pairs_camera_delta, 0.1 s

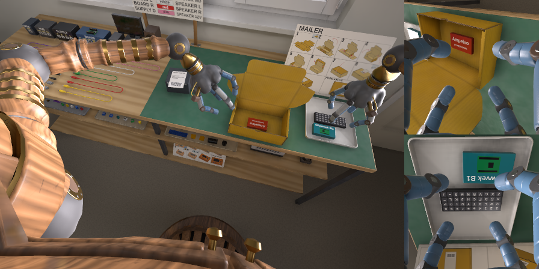R 600 -85 838, -1 52 86, -49 -75 45, 91, tips 0 -56 179, 56 0 179, 0 56 179, -56 0 179. L 91 -135 800, 61 53 59, -71 70 10, 85, tips 0 52 179, 52 0 179, 0 -52 179, -53 0 179. Base. Camera 1542, 0 -52 -86

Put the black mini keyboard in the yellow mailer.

R: position x=+0 y=+0 z=-1 rotation rx=+0.3 ry=+0.4 rz=-0.1 grip=+1 thumb thumb_x=+0 thumb_y=+0 thumb_z=+0 index index_x=+0 index_y=+0 index_z=+0 middle middle_x=+0 middle_y=+0 middle_z=+0 ring ring_x=+0 ring_y=+0 ring_z=+0 | L: position x=+0 y=+0 z=-1 rotation rx=+0.0 ry=+0.1 rz=+0.0 grip=+1 thumb thumb_x=+0 thumb_y=+1 thumb_z=+0 index index_x=+0 index_y=+0 index_z=+0 middle middle_x=+0 middle_y=+0 middle_z=+0 ring ring_x=+0 ring_y=+1 ring_z=+0 | base forward=+0 left=+0 turn_left=+0.0
